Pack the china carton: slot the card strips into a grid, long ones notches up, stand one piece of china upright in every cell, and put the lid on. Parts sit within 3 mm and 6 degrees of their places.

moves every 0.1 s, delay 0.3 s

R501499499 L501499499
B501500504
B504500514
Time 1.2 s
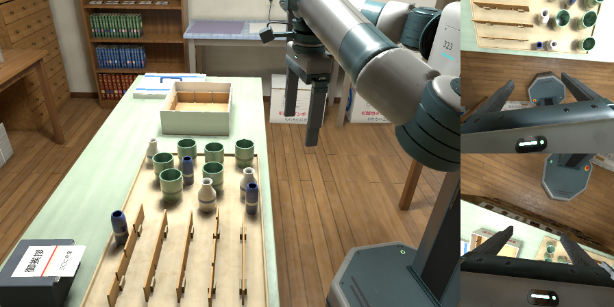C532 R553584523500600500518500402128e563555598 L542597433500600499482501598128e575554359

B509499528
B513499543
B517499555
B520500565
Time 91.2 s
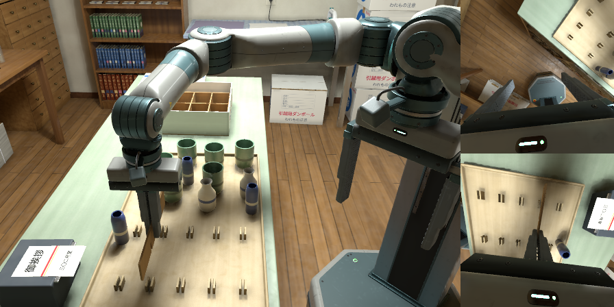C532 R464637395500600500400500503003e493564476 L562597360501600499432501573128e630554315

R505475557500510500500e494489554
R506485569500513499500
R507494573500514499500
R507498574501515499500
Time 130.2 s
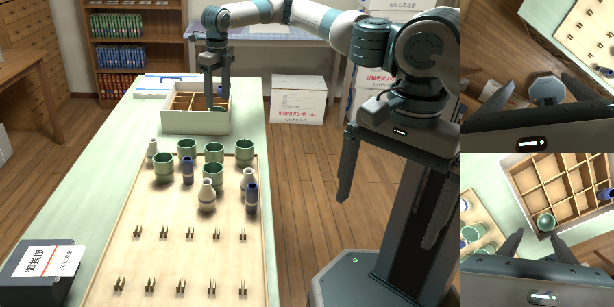C532 R493628536500600501557499582074e554564595 L562597360501600499432501573128e630554315

R500499430500476500500
R500499430500476500500
R499499430499476500500
R499499430499476500500
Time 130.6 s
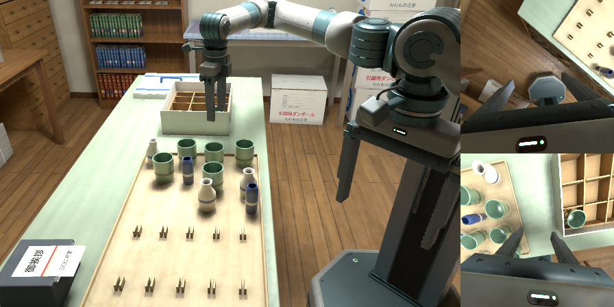C532 R493628513500600500532500595074e536565586 L562596360501600499432501573128e630554315

R499499430499477500500
R500499430499477500500
R500499430499477500500e456503439
R500501432499478501500e461501439
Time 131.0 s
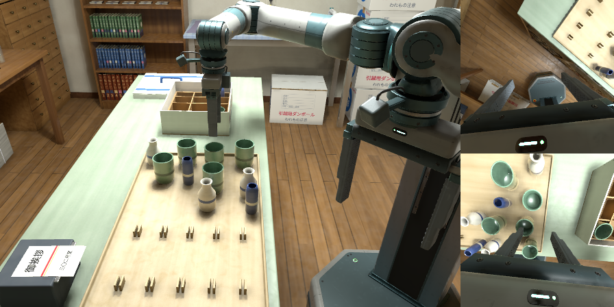C532 R492628490500600501505499600074e519566570 L562597360501600499432501573128e630554315

R500505443499482501500
R501509457499487501500
R501508475
R501505489500496500500
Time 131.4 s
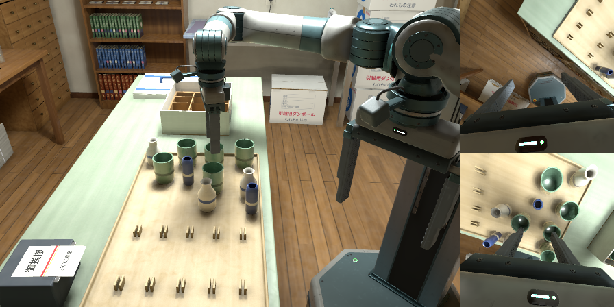C532 R492628467501600500480500598074e505567551 L562596360501600499432501573128e630554315

R501501497
hold
hold
hold
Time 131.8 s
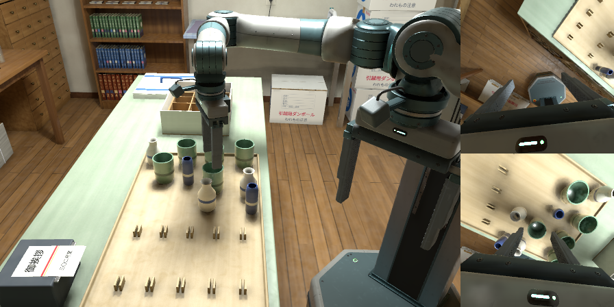C532 R492631456500600500468500595074e500568541 L562596360501600499432501573128e630554315

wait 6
R502505501
R502512501
R502521501
R502526500
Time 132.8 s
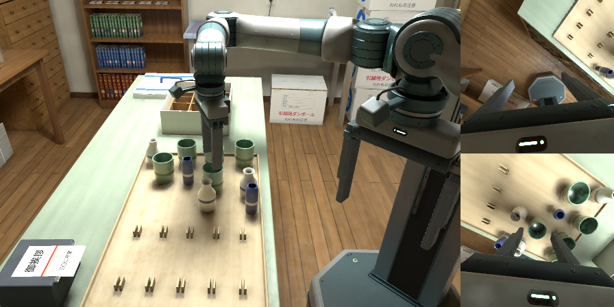C532 R492631456500600500468500595074e499568541 L562596360501600499432501573128e630554315

R502526500
R502522500
R501513500
R501506500
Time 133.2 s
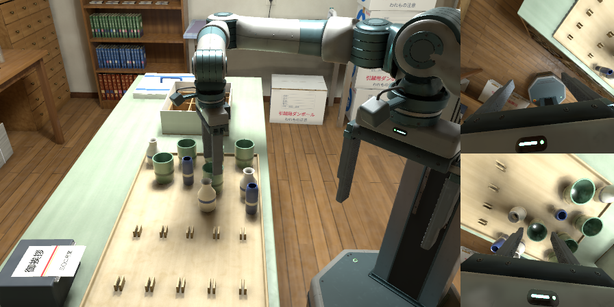C532 R492637457500600500468500595074e500570541 L562596360501600499432501573128e630554315

hold
hold
R502499500500500500474
hold
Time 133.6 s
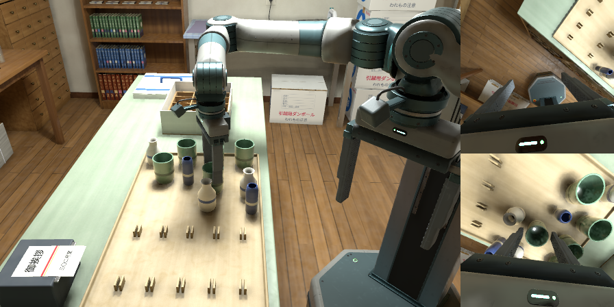C532 R492643457500600500468500595074e500572541 L562596360501600499432501573128e630554315

hold
hold
hold
hold
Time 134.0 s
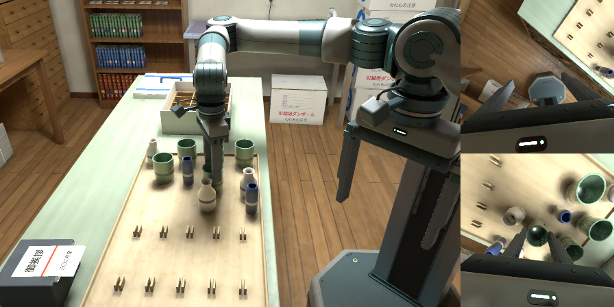C532 R492643457500600500468500595056e500572541 L562596360501600499432501573128e630554315

R501491500
R501482500
R501469499
R501462500
R501464500
R501471500
R502482500
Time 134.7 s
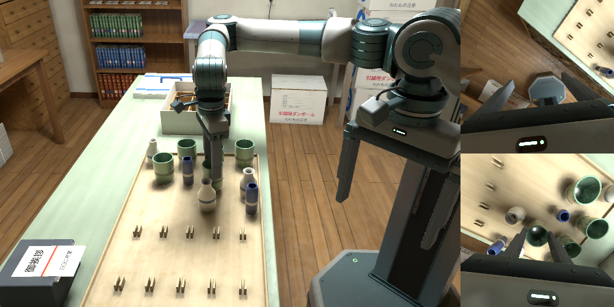C532 R492639456500600500468500595056e500571541 L562597360501600499432501573128e630554315

hold
hold
hold
hold
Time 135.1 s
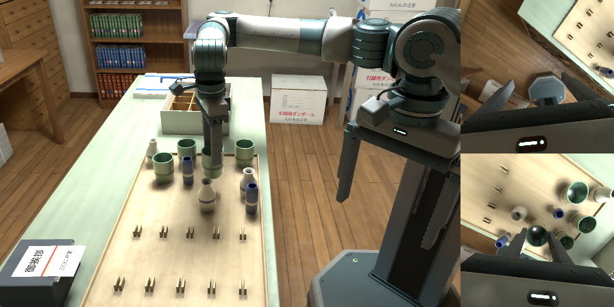C532 R492629457500600500468500595056e499568541 L562596360501600499432501573128e630554315

R501494500
R501488500
R501479500
R500472503
R495467517500499501500e506488512
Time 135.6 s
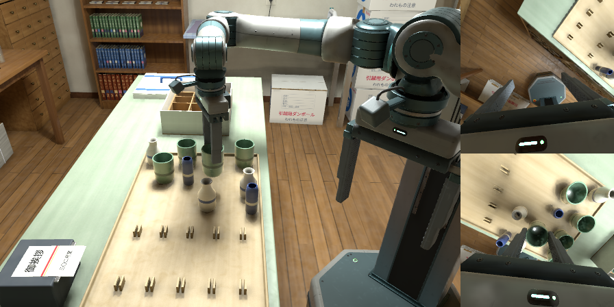C532 R492628457501600500468500595056e499568541 L562596360501600499432501573128e630554315

R488467535500497501500
R482475553500495500500
R478485563500493500500
R476494567500492500500
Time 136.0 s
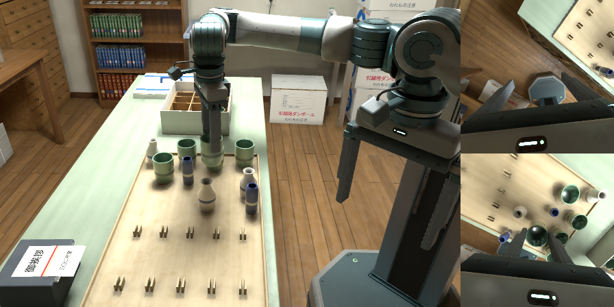C532 R491620459500600500467500594056e500565541 L562597360501600500432501573128e630554315

R475498568500492500500
R476498569500492500500
R476498569501492501500
R476498569501492501500
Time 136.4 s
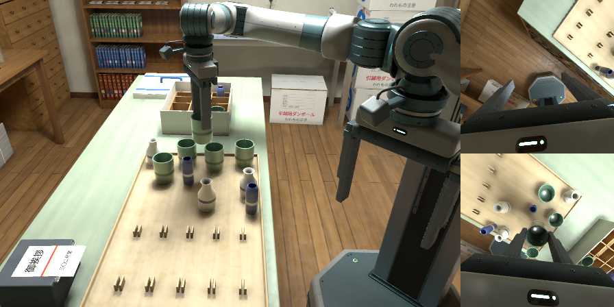C532 R484615479500600499460501592056e508564556 L562596360501600499432501573128e630554315

R476499569501492501500
R476498569500492500500
R475498569500492501500
R475498569500492501500e521502519
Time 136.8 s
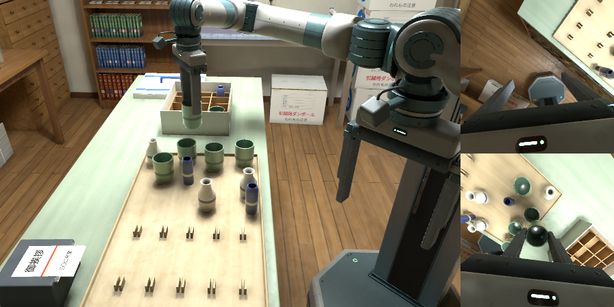C532 R475615501500600500452501588056e519565570 L562596360501600499432501573128e630554315

R476498569501492501500e518502516
R476499569501493501500e514503512
R476500567501493501500e510502509
R480505558501494501500
